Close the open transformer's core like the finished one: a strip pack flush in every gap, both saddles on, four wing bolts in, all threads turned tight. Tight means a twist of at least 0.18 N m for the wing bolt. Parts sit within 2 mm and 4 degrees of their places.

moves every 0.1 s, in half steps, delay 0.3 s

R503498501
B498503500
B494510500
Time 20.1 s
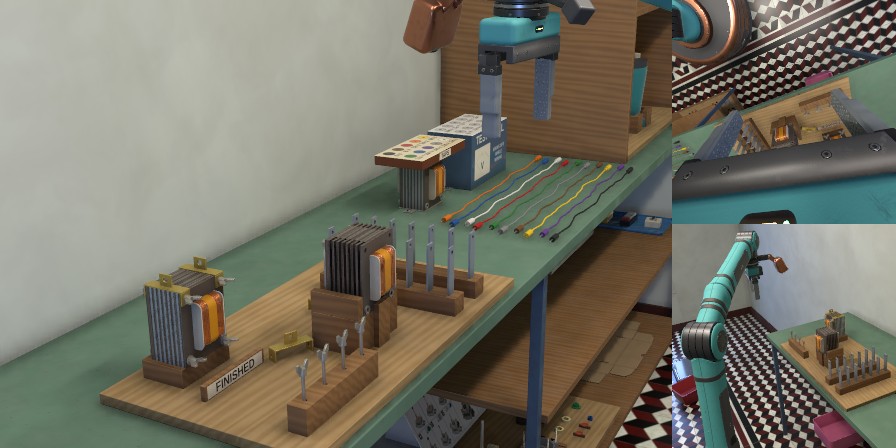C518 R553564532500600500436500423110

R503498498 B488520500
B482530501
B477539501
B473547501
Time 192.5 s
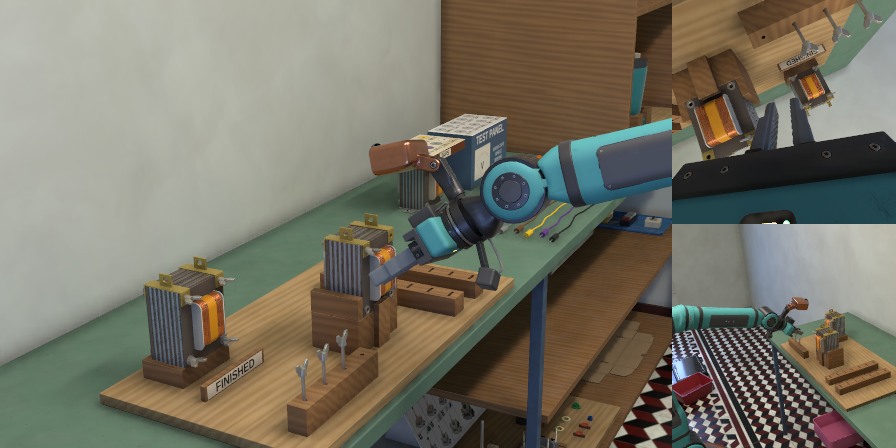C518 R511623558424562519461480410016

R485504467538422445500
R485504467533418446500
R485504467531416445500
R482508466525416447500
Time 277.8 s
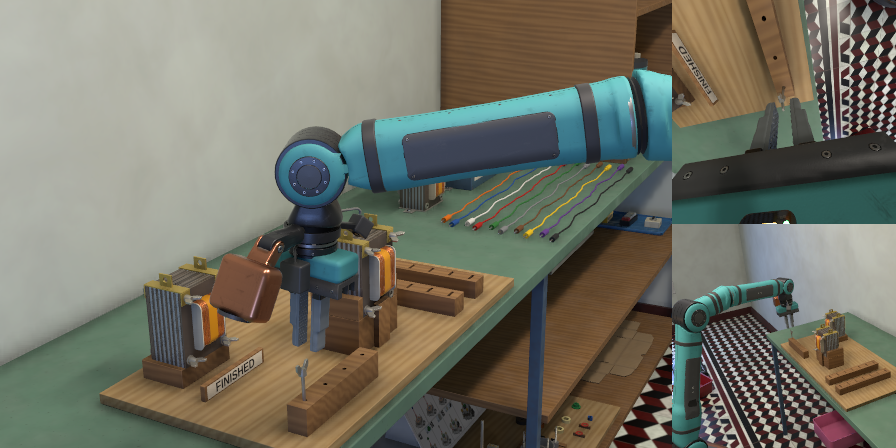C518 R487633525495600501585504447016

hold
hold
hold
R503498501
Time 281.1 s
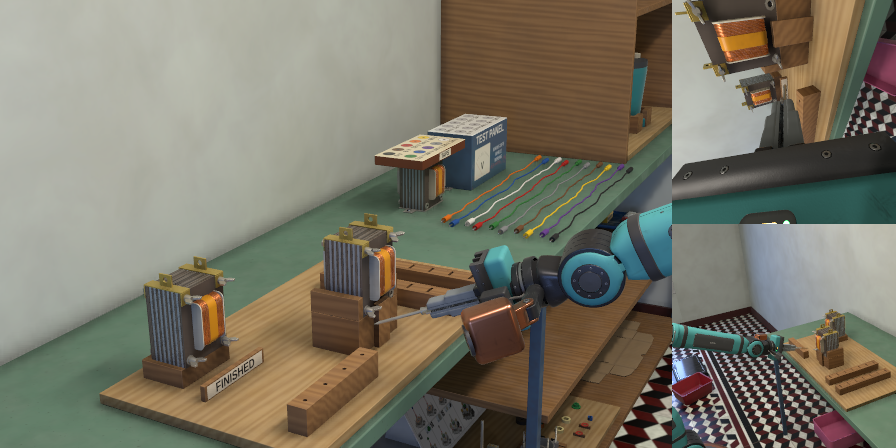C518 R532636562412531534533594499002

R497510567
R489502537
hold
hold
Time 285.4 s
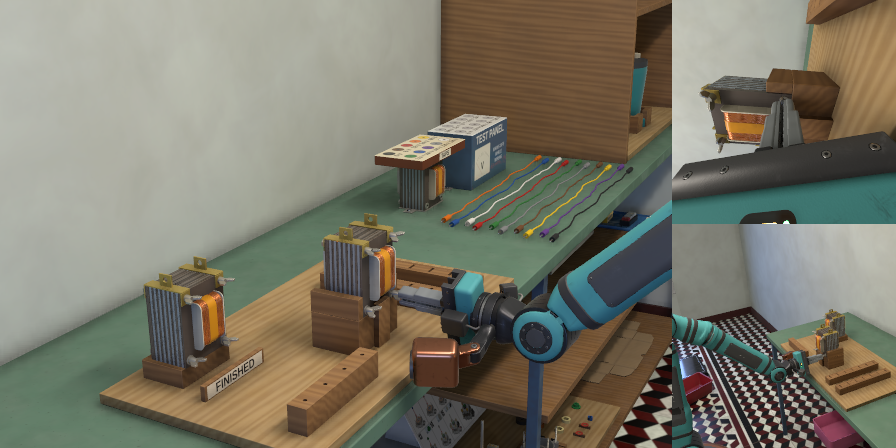C518 R522643594415498553512596523002

R498498501366500581500
R498498501368500580500
R498498501370500579500
R498498501370500579500
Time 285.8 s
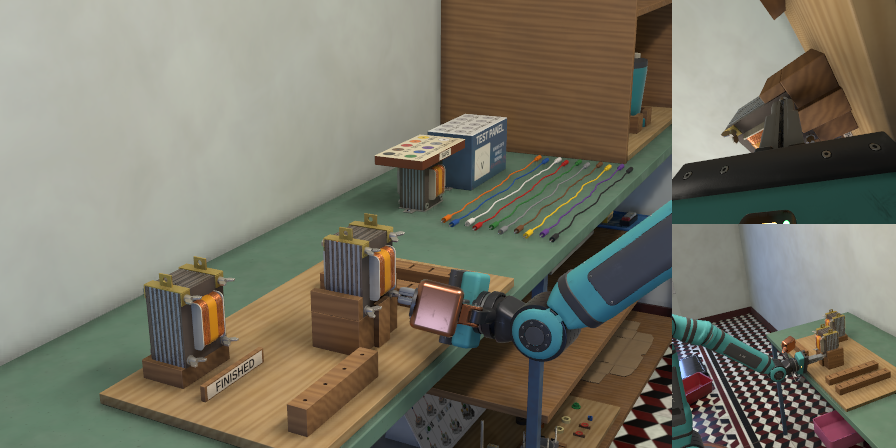C518 R522643594415500553476589462002

R498498501371500578500
R498498501371502578500
R498498501370502576500
R498498501370502576500
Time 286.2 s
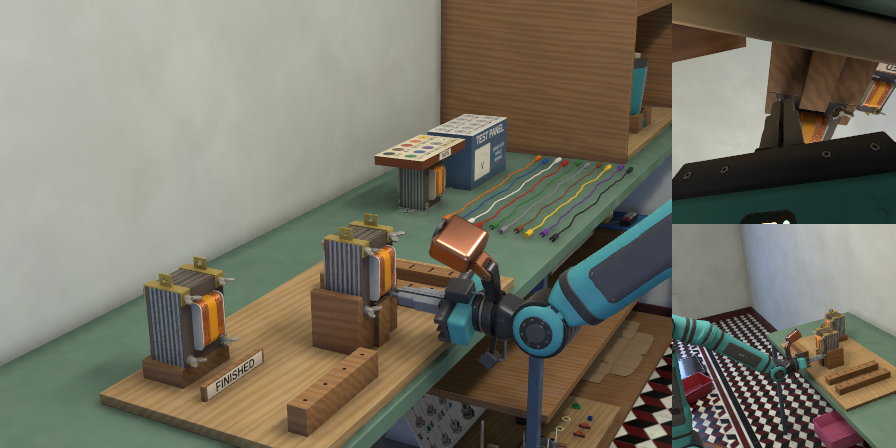C518 R522643594415501552450529418002

R498498501370500576500
R499498503370500576500
R499498503370500576500
R499498503370500576500
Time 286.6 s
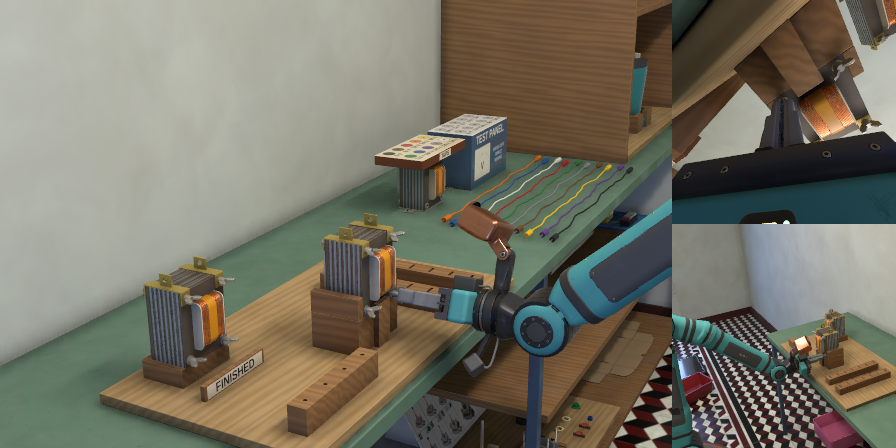C518 R522643594414502551457443430002

R499498503372500575500
R501498502390500565500
R501498502425502546500
R503498501459504525532
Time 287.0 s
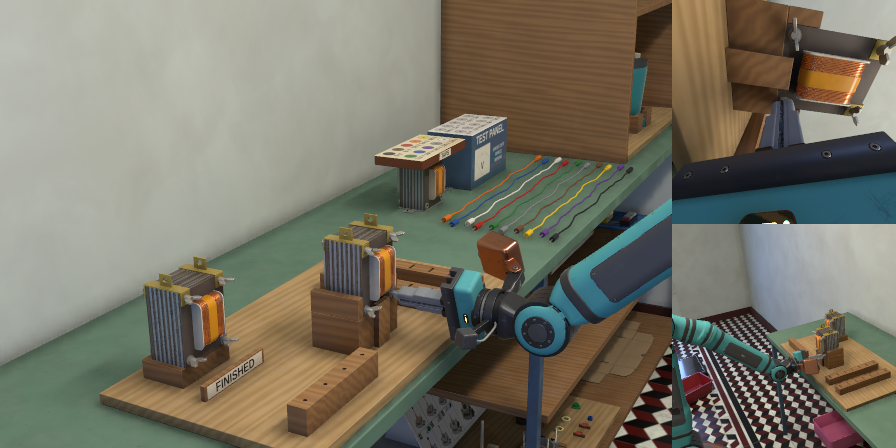C518 R522643593413501550486404477002

hold
hold
hold
hold
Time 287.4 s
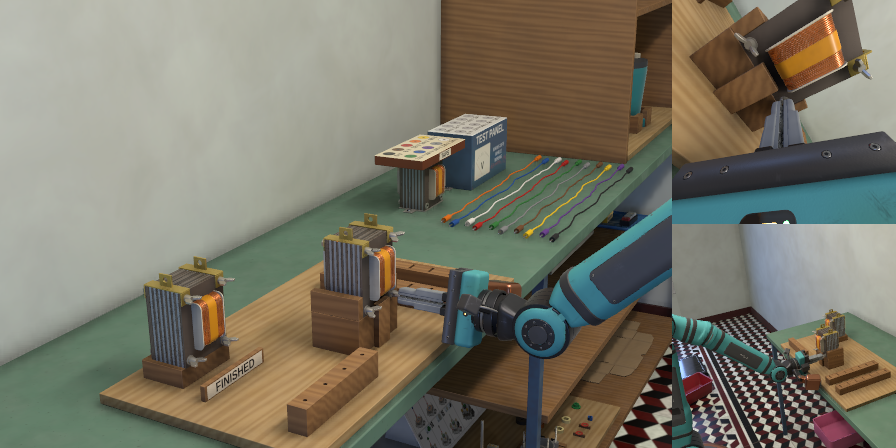C518 R522643593413500550514404524002

hold
R503498501500502500500
hold
R503498498519502489500
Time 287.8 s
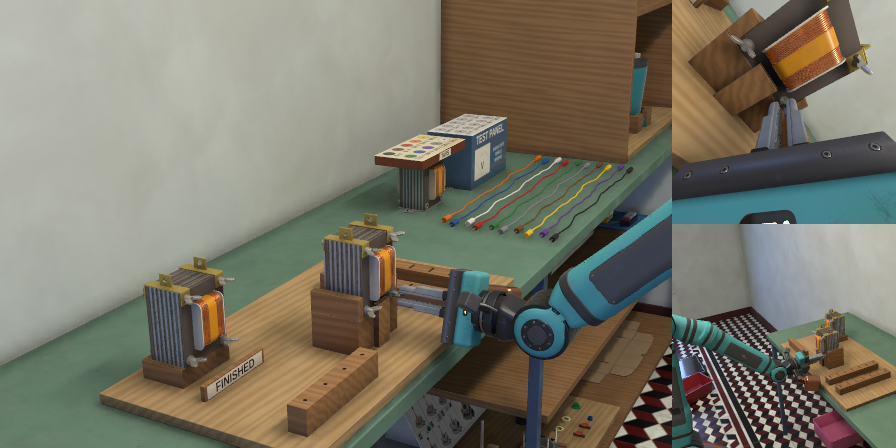C518 R522643594414500551516405527019

R503498498555500467500
R505498497593500444500
R503496498619500429500
R503496498629500422500
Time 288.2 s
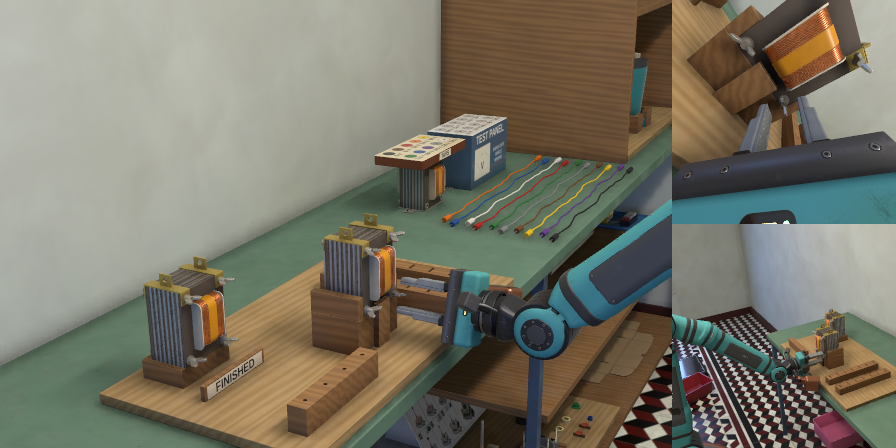C518 R522643594414500551515404525034

R502498499633500422500
R502498499635500421500
R502498499635500421500
R502498499635500421500
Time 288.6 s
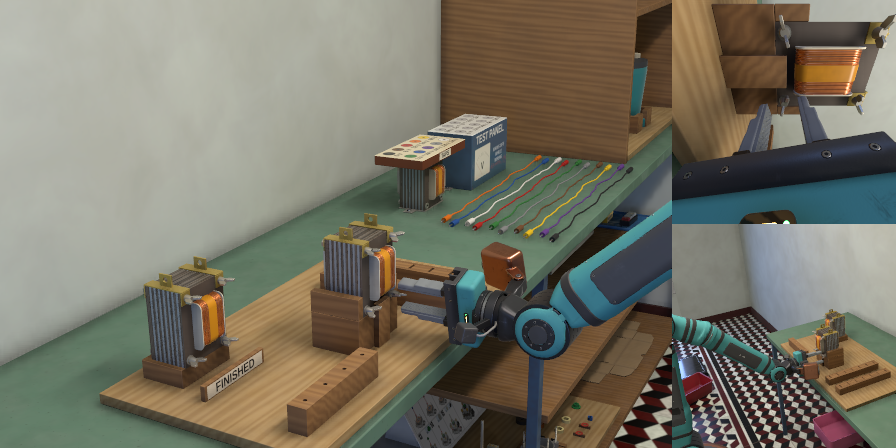C518 R522643593414500551483405472034

R502498499635500421500
R502498499635500421500
R500498500635500421500
R502496499634500419500
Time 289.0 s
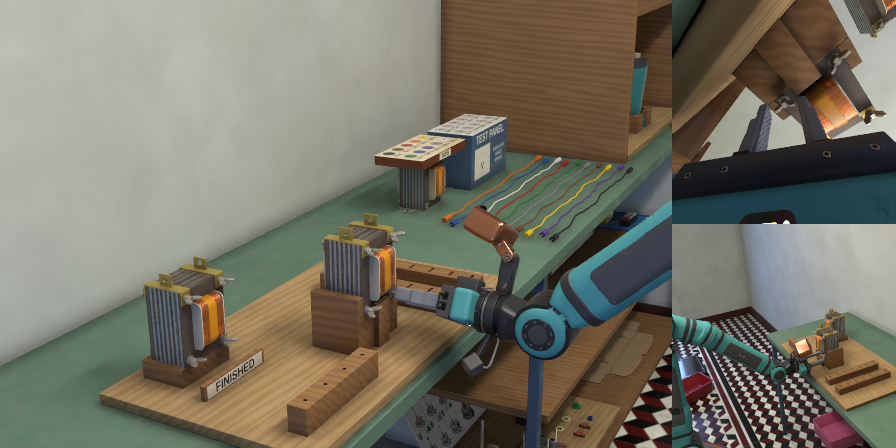C518 R522643593414500551453461421034

R502496499634500419500
R502496499615500431466
R502498499578500454500
hold
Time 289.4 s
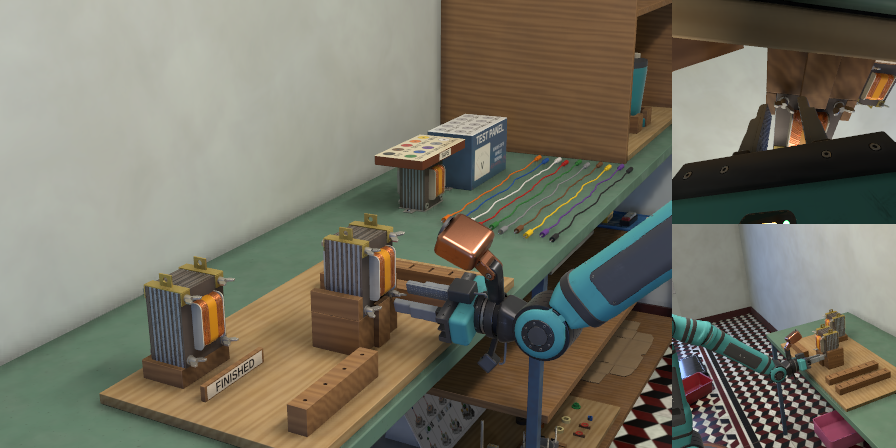C518 R522643593414500551453542422034

R503498501515500490500
R502498499486500507500
R502498499446500532500
R500498500407500556500
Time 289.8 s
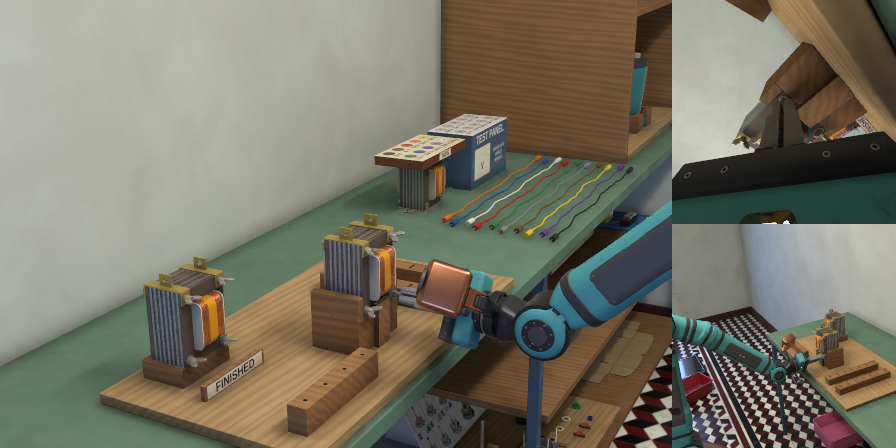C518 R522643593414499552472585455002

R500498500381500571500
R500498500371500578500
R500498500368500580500
R501498502366500581500
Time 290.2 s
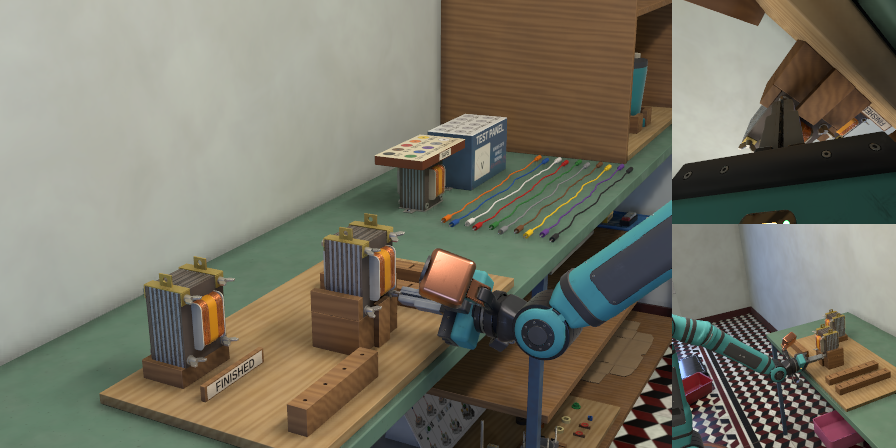C518 R522643593414500551464571440002

R501498502366500581500
R501498502365500579500
R501498502365500579500
R501498502365500579500
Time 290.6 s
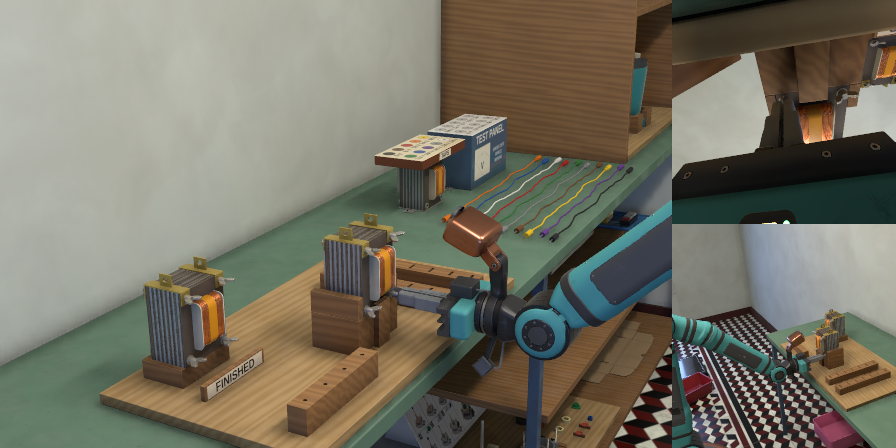C518 R522643593414500551449498414002

R501498502365500579500
R501498502364500578500
R501498502364500578500
R501498502384500567500
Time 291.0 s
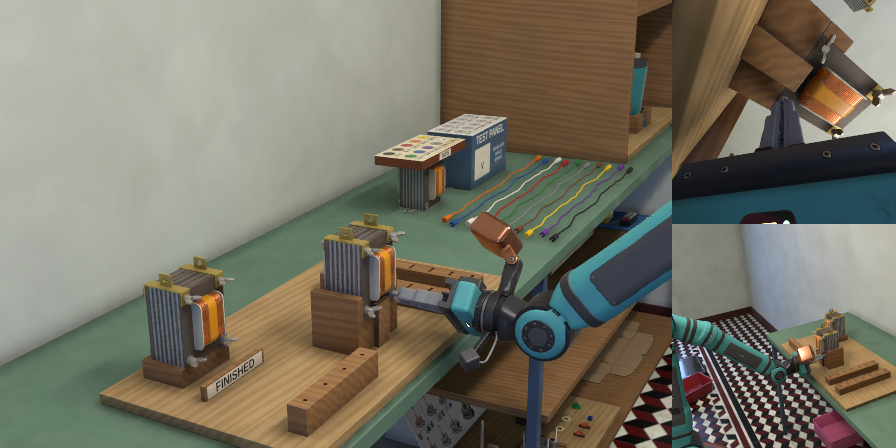C518 R522643593414499551467425443002

R501498502421500547500
R503498501458500524532
hold
hold
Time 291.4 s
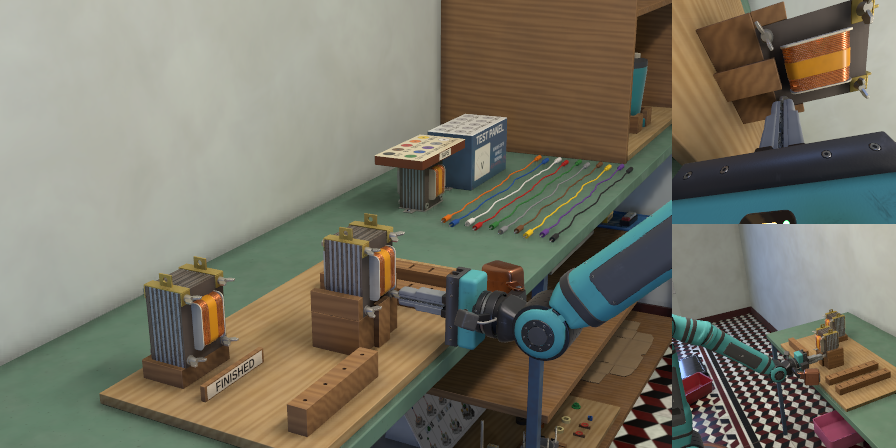C518 R522643593414499551506401509002

hold
R502498499519500489500
R502498499557500466500
R502498499593500444500
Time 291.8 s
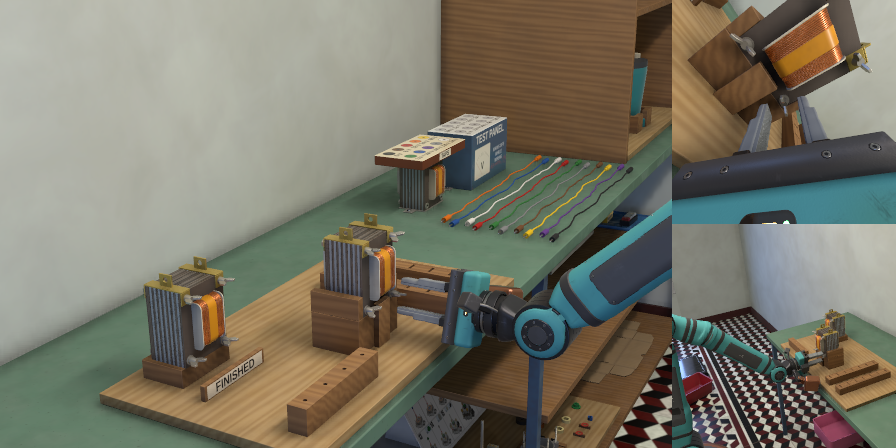C518 R522643594414500551516405527034

R502498499619500429500
R502496499629500422500
R502498499633500422500
R502498499633500422500
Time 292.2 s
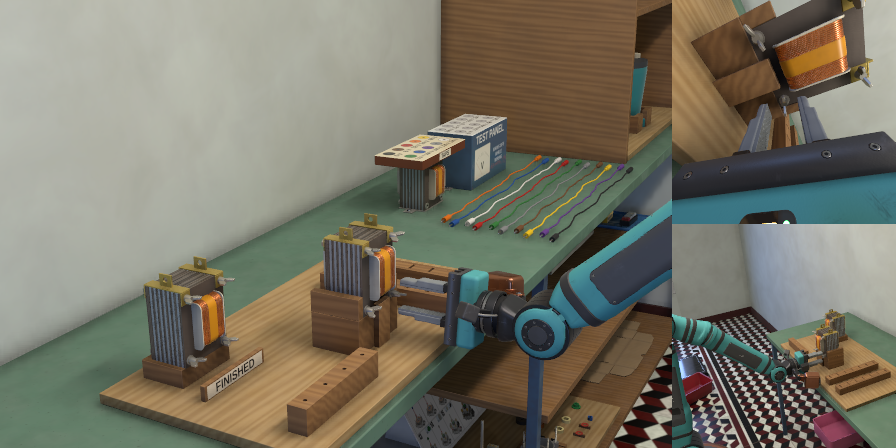C518 R522643594414500551498400497034

R502498499635500421500
R502498499635500421500
R502498499635500421500
R502498499635500421500
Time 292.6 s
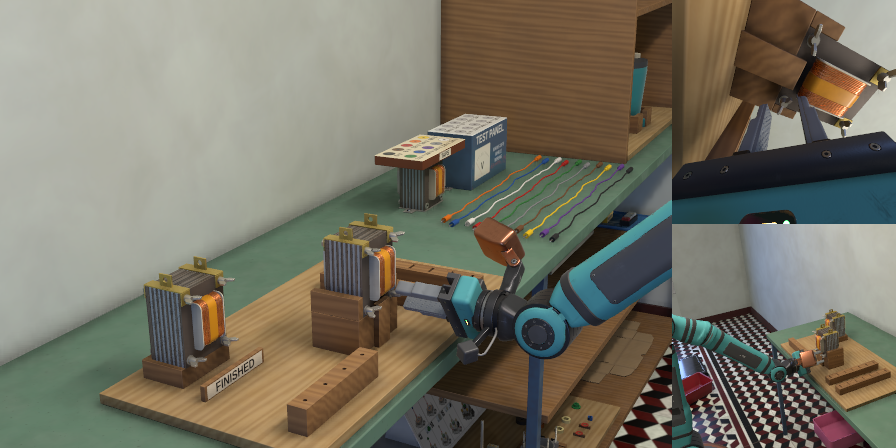C518 R522643594414500551465427442034

R502498499635500421500
R502496499635500421500
R502496499634500419500
R502496499615500431500
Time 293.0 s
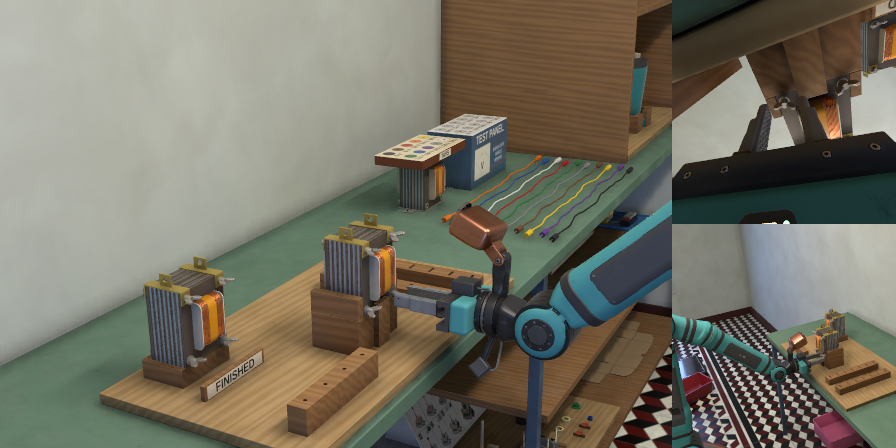C518 R522643593414500551449501414034

R500496500577500453500
R501498502541500475500
hold
hold
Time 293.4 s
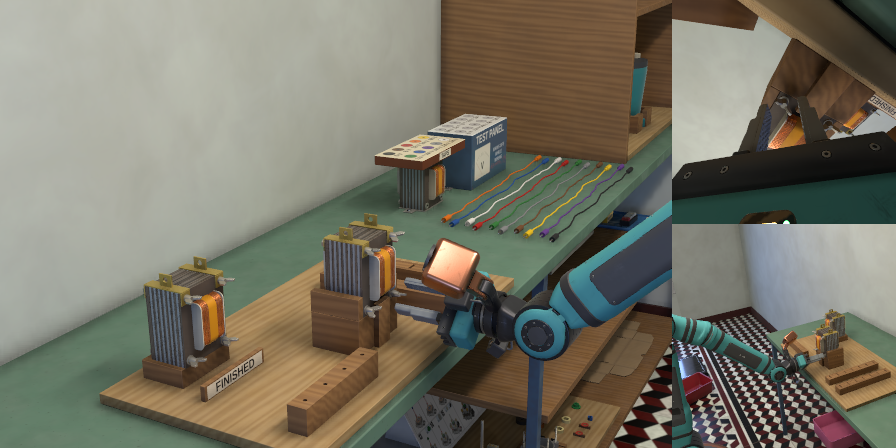C518 R522643593414500552465574443034

R502498499
hold
hold
R502496499500500500495
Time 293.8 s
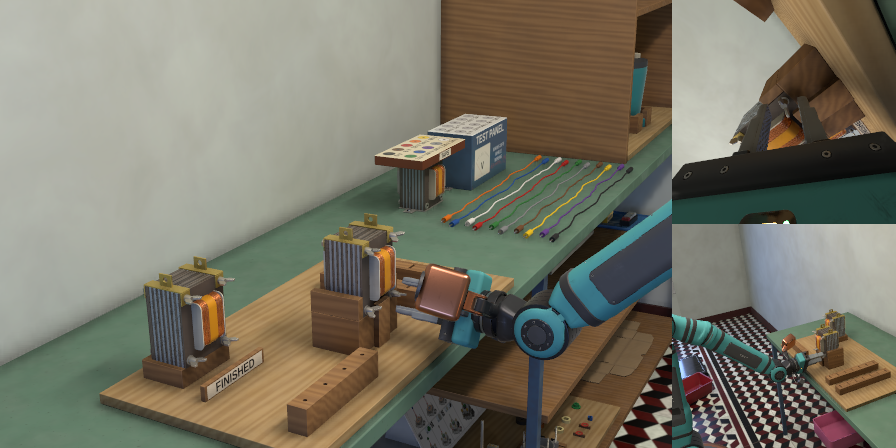C518 R522643594414500552474586457034

R503496498
hold
hold
R502498499498500501471
hold
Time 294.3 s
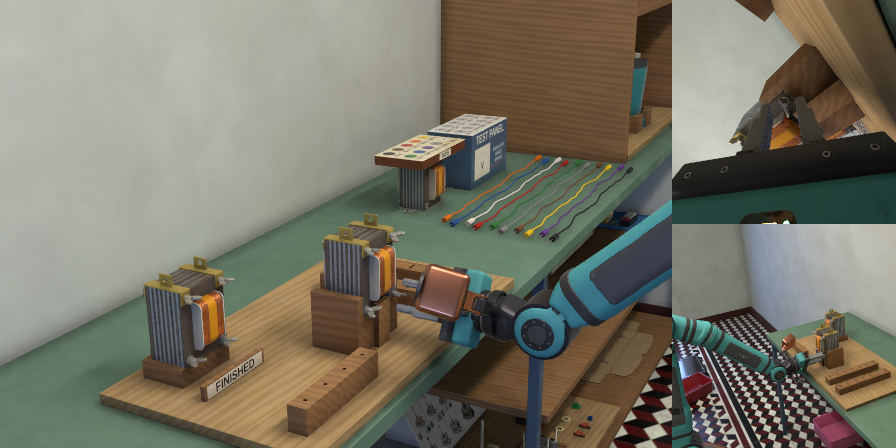C518 R522643594414500552474587457029

hold
hold
R502498499483500511500
R502498499446500534500
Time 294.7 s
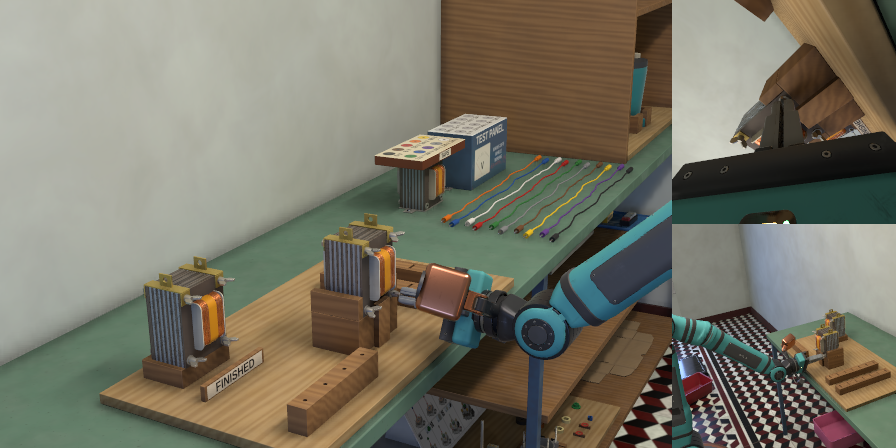C518 R522643593414500552474586456002

R500498500407500556500
R500498500381500571500
R500498500371500578500
R500498500368500580500
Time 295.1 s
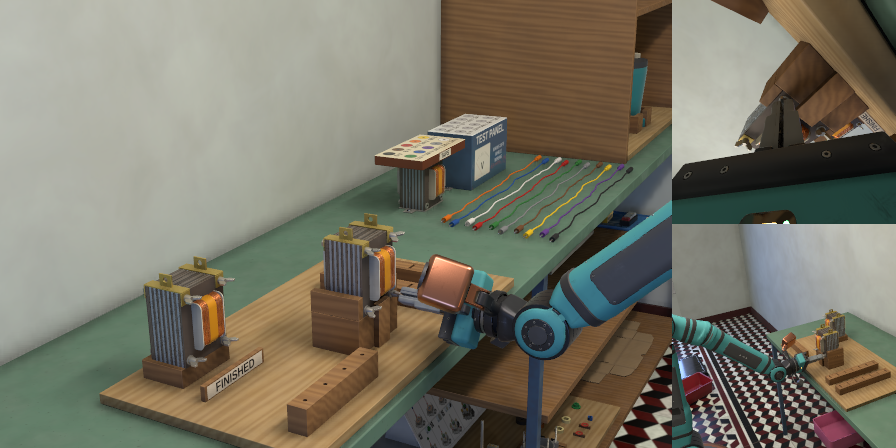C518 R522643593414500552467577445002

R500498500368500580500
R501498502368500580500
R501498502366500581500
R501498502365500579500
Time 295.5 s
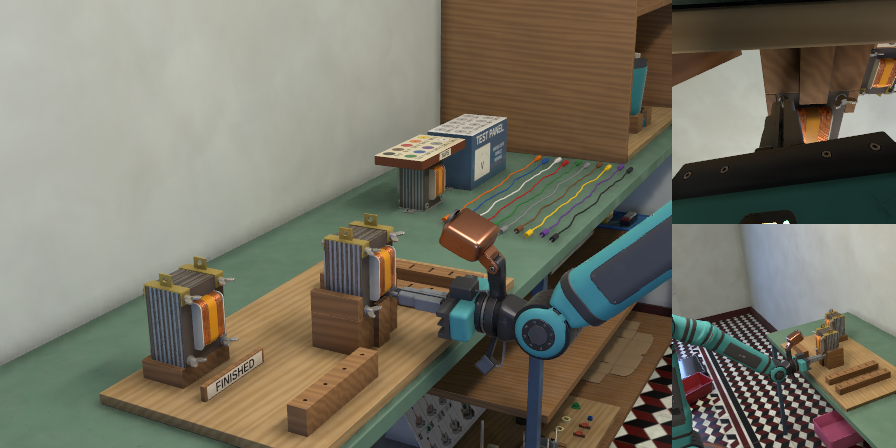C518 R522643593414500551449508414002

R501498502365500579500
R501498502364500578500
R501498502364500578500
R501498502364500578500
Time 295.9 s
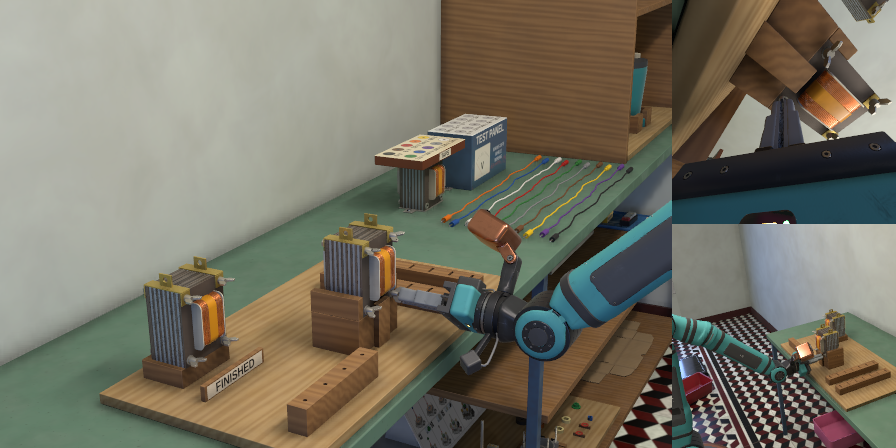C518 R522643593414499551464432436002

R501498502382500568500
R501498502421500547500
R501498502458500524532
hold
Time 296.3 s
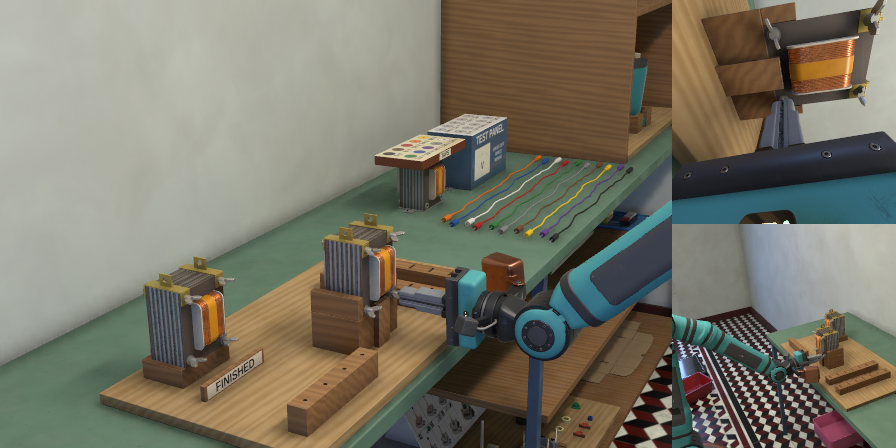C518 R522643593414499551501400501002

hold
hold
R503496498519500489500
R503498498555500467500
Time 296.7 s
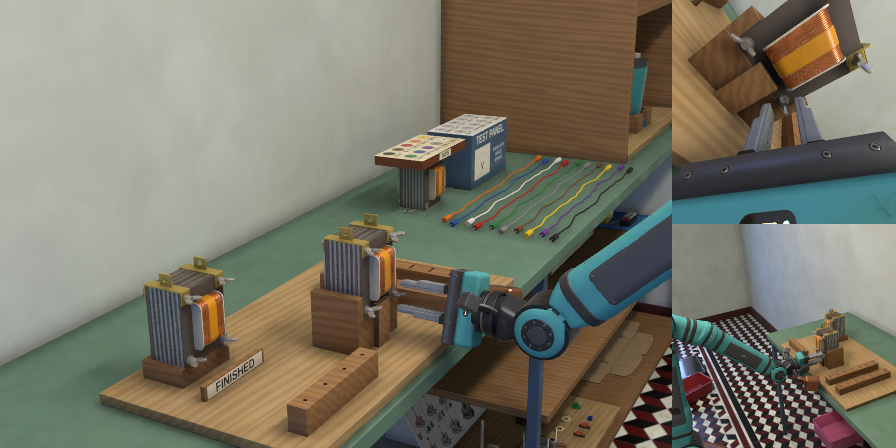C518 R522643594414500551516405527034

R503498498593500444500
R503498498619500429500
R502498499630500424500
R502498499633500422500
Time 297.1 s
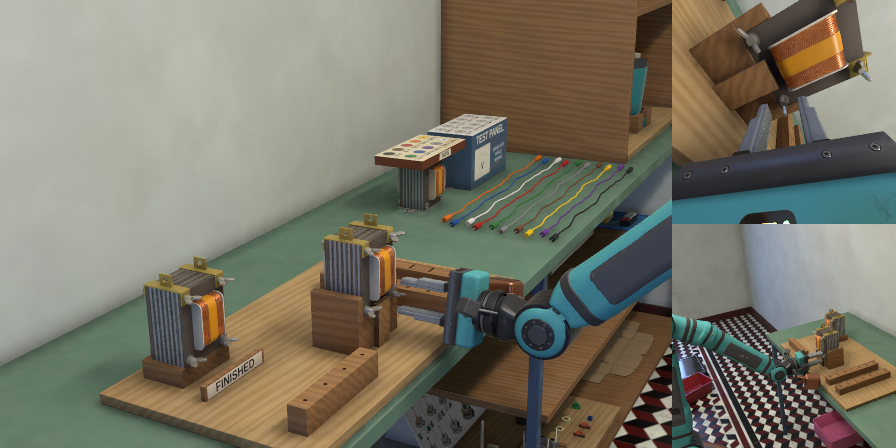C518 R522643594414500551503400506034

R502498499635500421500
R502498499635502421500
R502496499635500421500
R500498500635500421500
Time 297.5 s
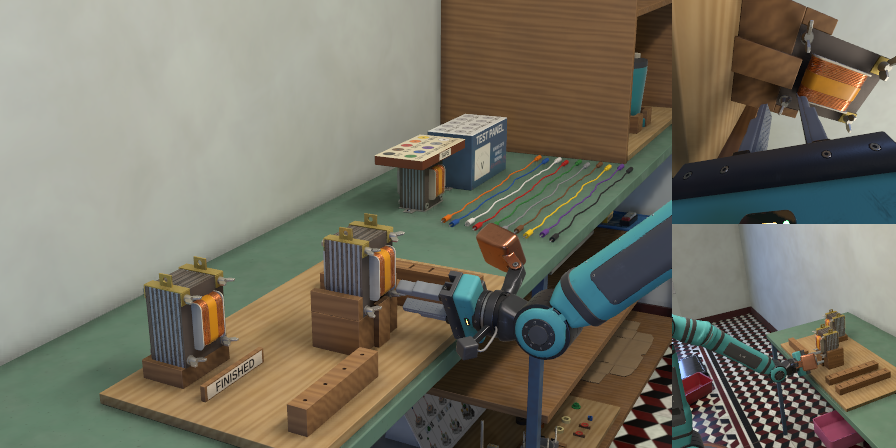C518 R522643594414500551469420449034

R500498500635500421500
R502498499635500421500
R502498499634500419500
R502496499634500419500
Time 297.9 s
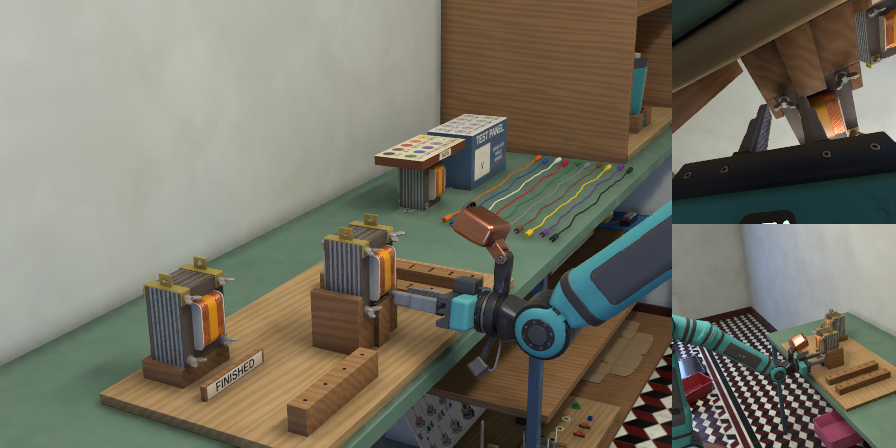C518 R522643593414500551449491415034

R502496499615500431466
R502496499578500454500
hold
R502498499515500490500
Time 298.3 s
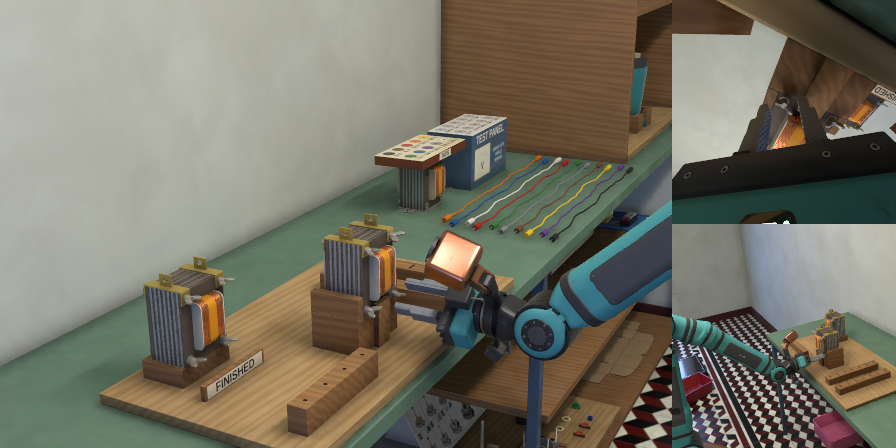C518 R522643593414500552462568437032

R502498499486500507500
R502498499446500532500
R500498500407500556500
R500498500381500571500
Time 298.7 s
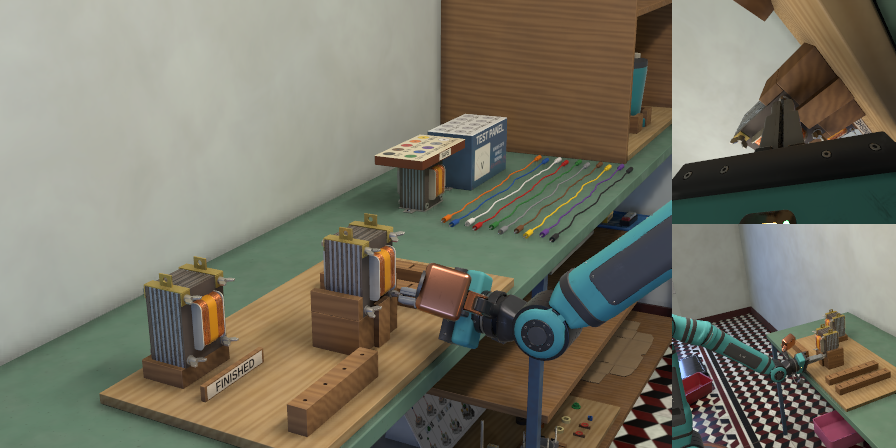C518 R522643593414500552473586456002

R500498500371500578500
R500498500368500580500
R500498500368500580500
R501498502366500581500
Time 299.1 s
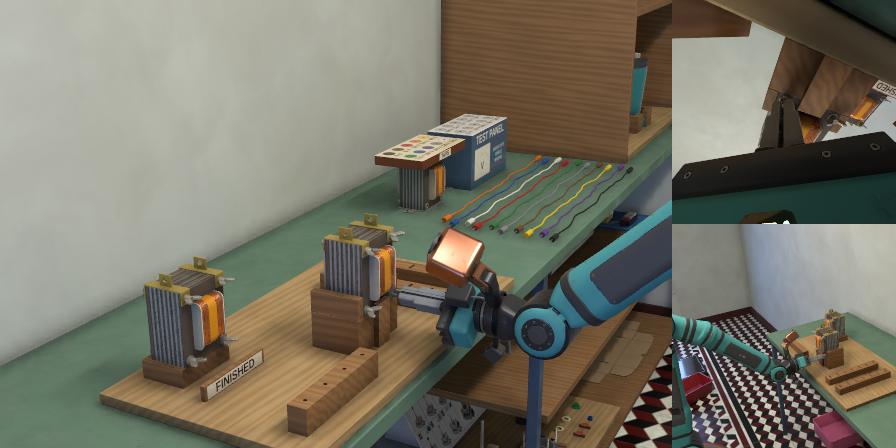C518 R522643593414500551455548424002

R501498502365500579500
R501498502365500579500
R501498502365500579500
R501498502365500579500
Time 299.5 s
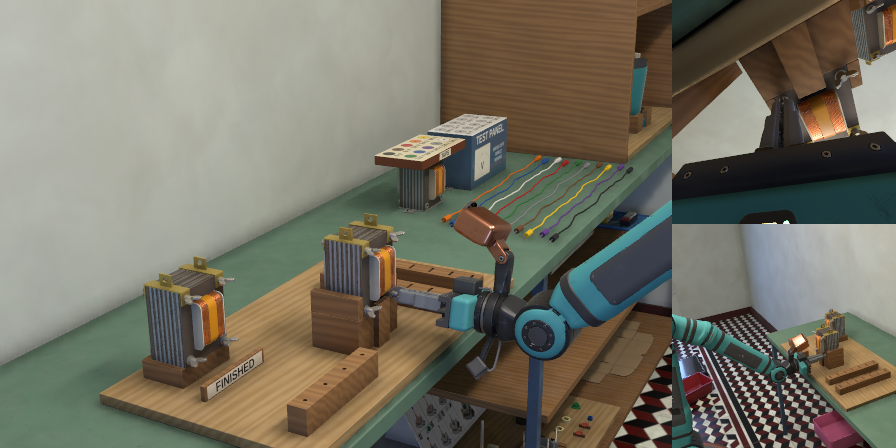C518 R522643593414499551452467418002

R501498502365500579500
R501498502364500578500
R501498502384500567500
R501498502419500545500
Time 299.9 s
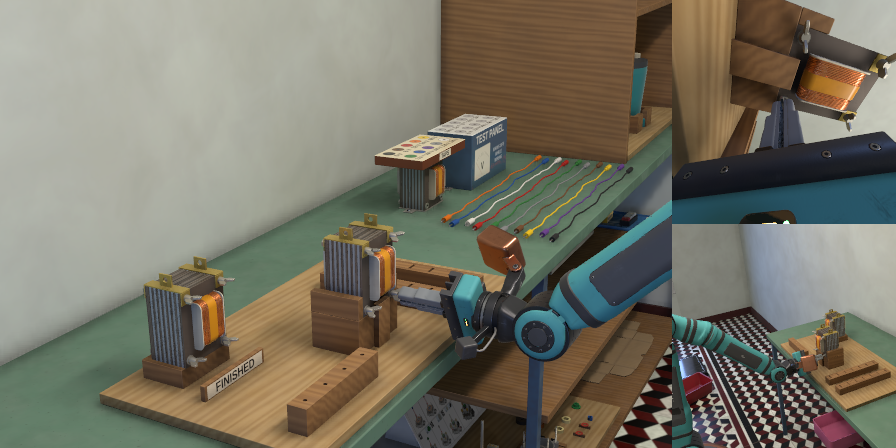C518 R522643593414499551486404474002

R503498501458500524532
hold
hold
hold
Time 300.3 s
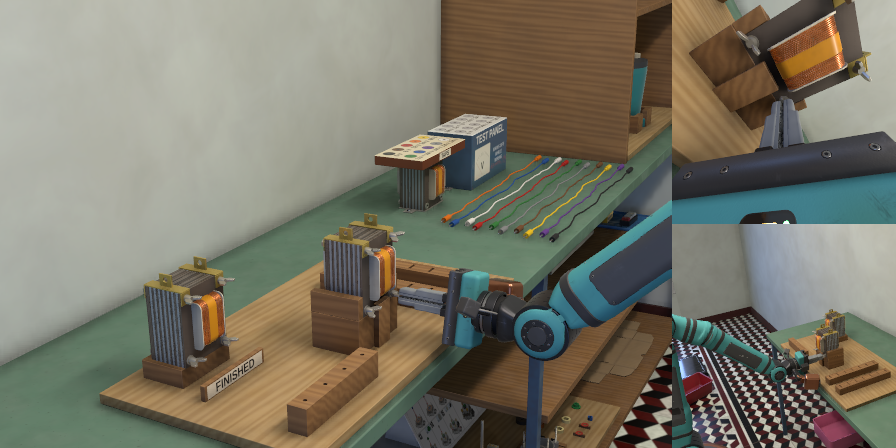C518 R522643593414499551514404522004

R502498499519500489500
R502498499555500467500
R503498498593500444500
R503496498619500429500
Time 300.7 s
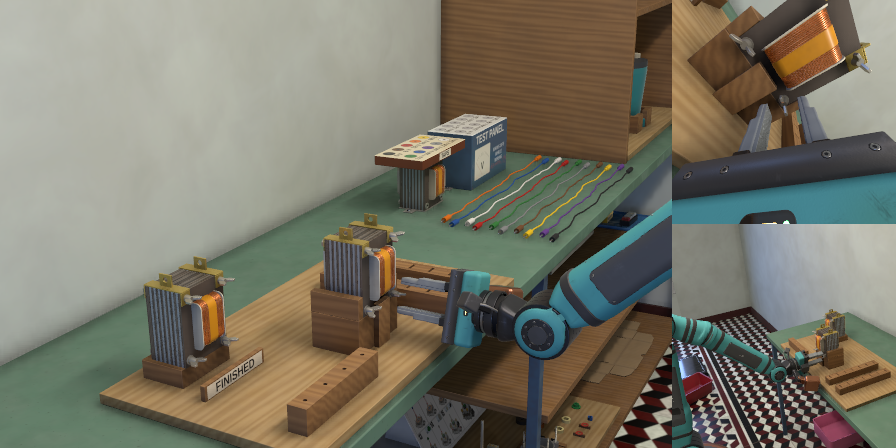C518 R522643594414500551516405526034

R503496498629500422500
R502498499633500422500
R502498499635500421500
R502498499635500421500
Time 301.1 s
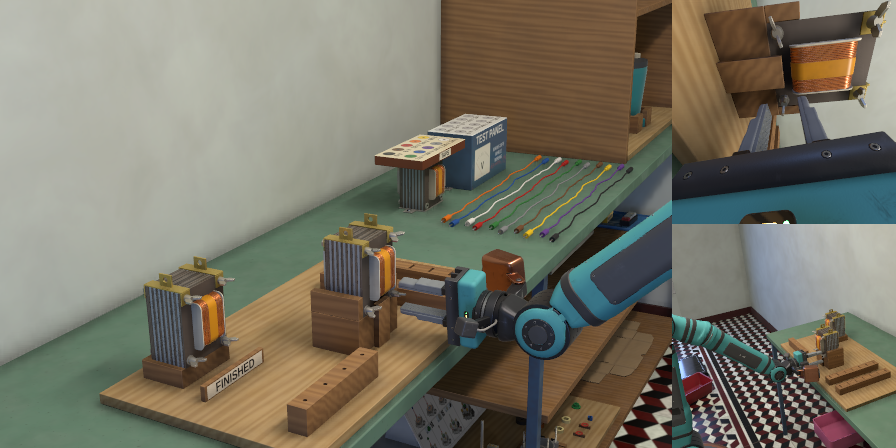C518 R522643593414500551488403481034

R502498499635500421500
R500498500635500421500
R500498500635500421500
R500498500635500421500
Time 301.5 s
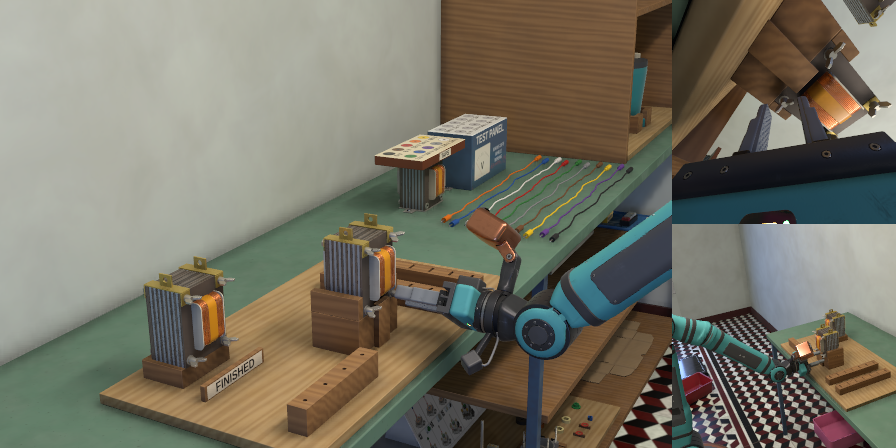C518 R522643593414500551455451425034

R500498500635500421500
R502496499634500419500
R502496499615500431500
R502496499577500453500
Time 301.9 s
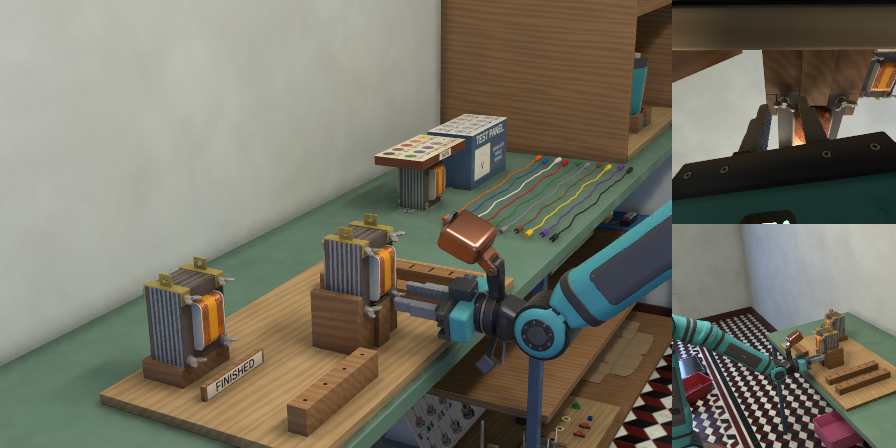C518 R522643593414500551453542422034

hold
R503498501515500490500
hold
R502498499
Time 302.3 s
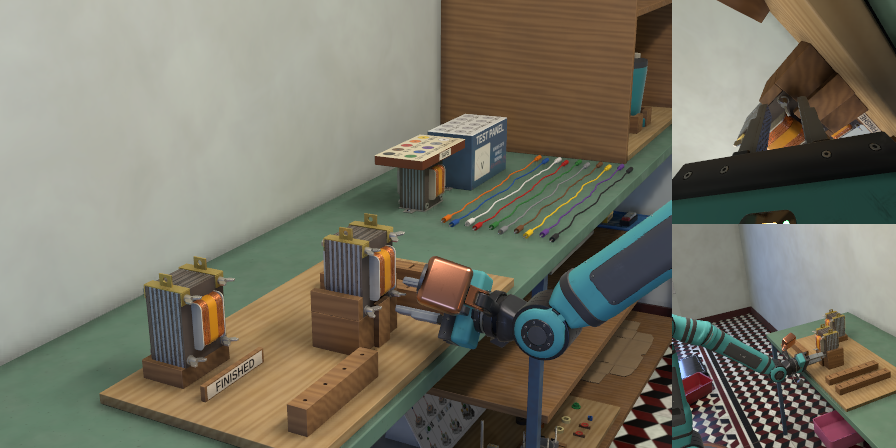C518 R522643593414500551472584454034

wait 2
R502498499500500500495
hold
R501498502
hold
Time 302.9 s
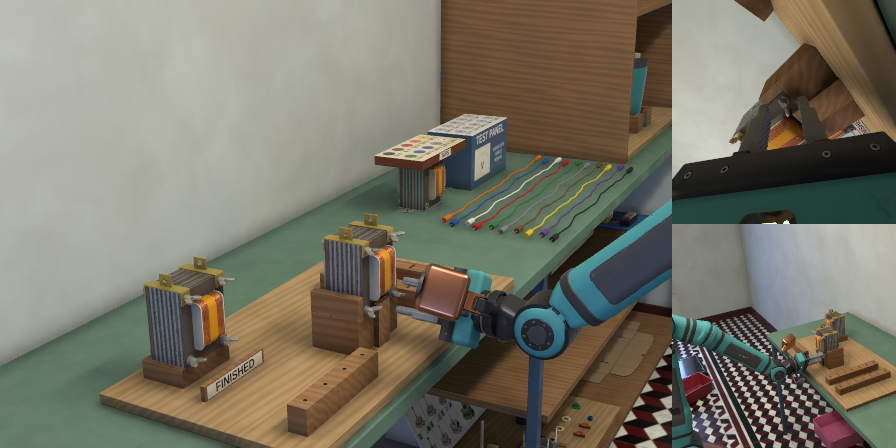C518 R522643593414500551474586457034

R500498500501500502471
hold
hold
hold
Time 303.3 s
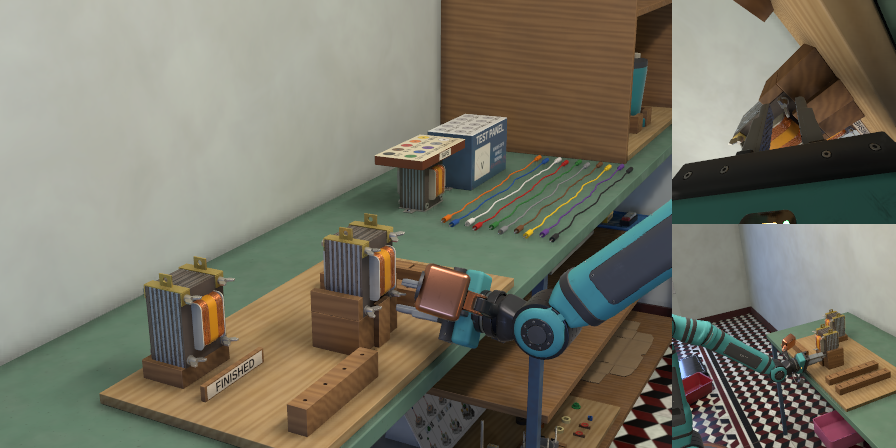C518 R522643594414500551474586457008

R502498499481500511500
R502498499443500534500
R502498499407498556500
R502498499381498571500
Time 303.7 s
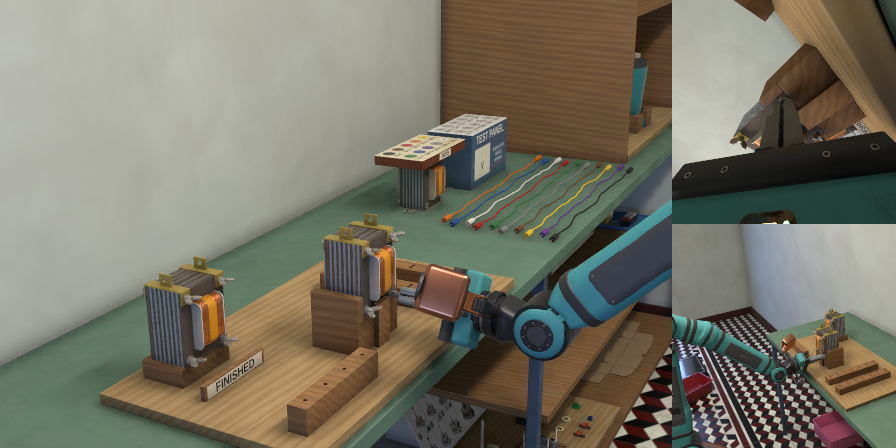C518 R522643594414499552473586457002

R502498499373500577500
R502498499368500580500
R502496499366502581500
R502496499365500579500
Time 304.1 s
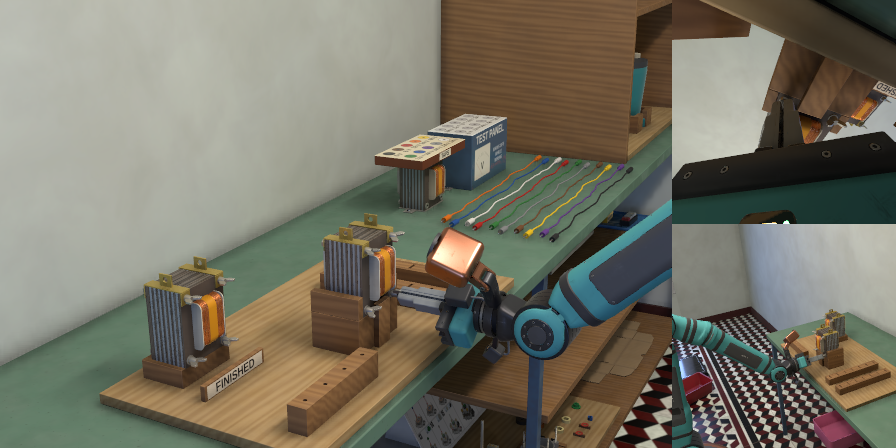C518 R522643594414500551455548424002

R502496499365500579500
R503496501365500579500
R503498501365500579500
R503498501365500579500
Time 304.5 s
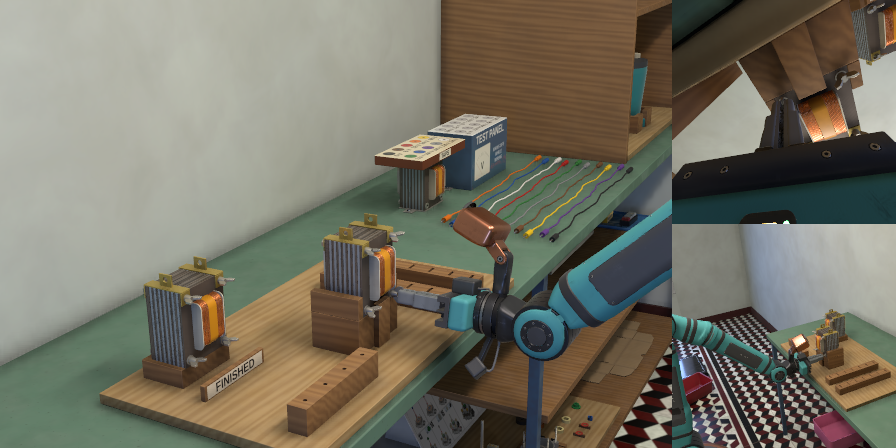C518 R522643594414500551452467419002

R503498501365500579500
R503498501365500579500
R503498501384500567500
R503498501421500544500
